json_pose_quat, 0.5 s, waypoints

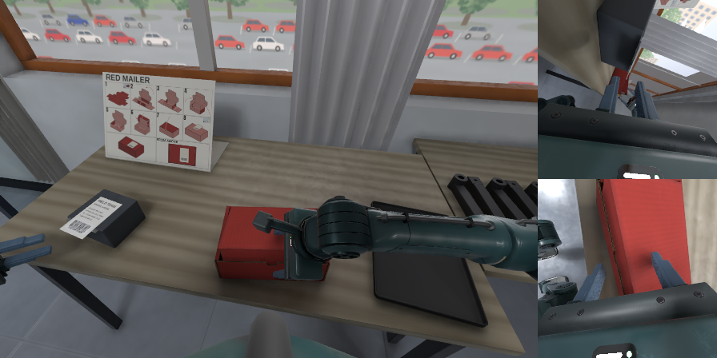R 378 -22 104, 37 35 -86, 92 -2 39, 73. L 409 500 80, 51 -85 -13, 16 -6 98, 26. Base. Head 0 41. Camera 113 0 533, 75 0 -66, 0 -100 0
{"right": {"position": [0.378, -0.022, 0.104], "rotation": [0.015, 0.665, 0.700, 0.262], "gripper": 0.073}, "left": {"position": [0.409, 0.500, 0.080], "rotation": [0.643, 0.714, 0.239, 0.139], "gripper": 0.026}, "base": [0.000, 0.000, 0.000], "head": [0.001, 0.721]}

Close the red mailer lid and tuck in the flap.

{"right": {"position": [0.374, -0.022, 0.080], "rotation": [-0.013, 0.675, 0.700, 0.234], "gripper": 0.072}, "left": {"position": [0.409, 0.499, 0.078], "rotation": [0.641, 0.716, 0.239, 0.139]}, "head": [-0.002, 0.721]}
